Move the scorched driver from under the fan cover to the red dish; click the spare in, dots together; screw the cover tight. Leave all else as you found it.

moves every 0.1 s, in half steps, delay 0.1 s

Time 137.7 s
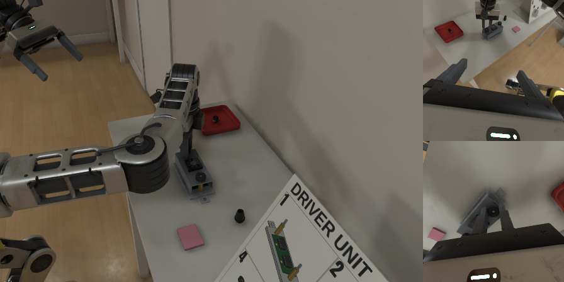C536 R493651440500600500534500594024e479602370 L415603463570563467454505411110e333619509

R500504500500614500500e500496498
R500504500500614500500
R500504502500614500500
R500502502500612500500
R500502502500612500500
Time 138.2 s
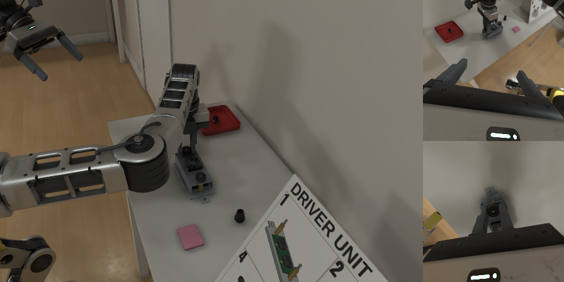C536 R493651440500600500598500518024e479601370 L415603463570563467454505411110e333619509

R500502502500614500500
R500502502500614500500e499496496
R500502502500614500500
R500502502500612500500
R500502502500612500500
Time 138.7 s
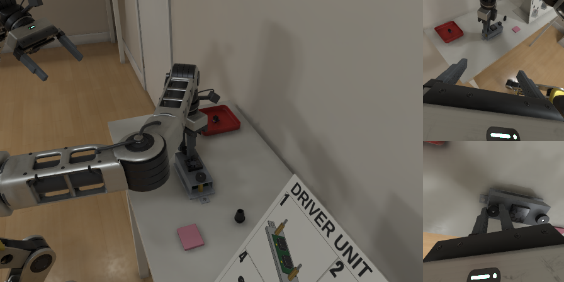C536 R493651440500600500565500424024e479601370 L415603462570563467454505411110e333619509

R500502500500614500500
R500502500500614500500e499494496
R500502500500614500500
R500502500500614500500
R500502500500612500500
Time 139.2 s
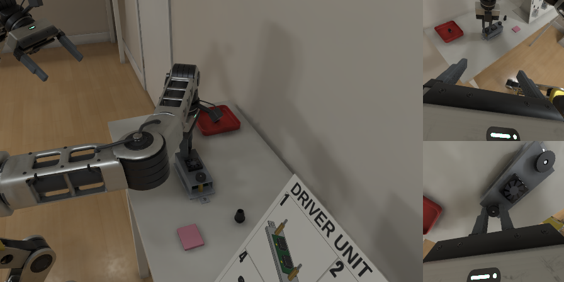C536 R493651440500600500467500406024e479600370 L415603463570563467454505411110e333619509

R500502500500612500500
R500502500500610500500
R500502500500590500500
R500502500500566500500
R500502500500536500500
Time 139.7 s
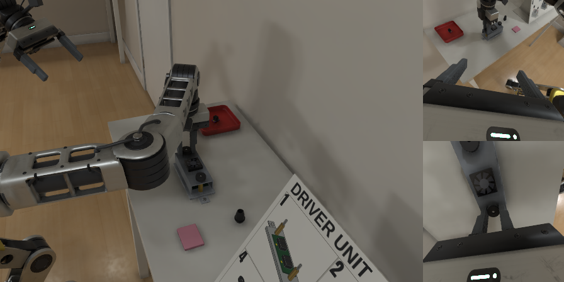C536 R493651440500600500403500474024e479600369 L415603463570563467454505411110e333619509

hold
hold
R500502500500476500511
R500502500500450500500
R500500500500420500500e500496498
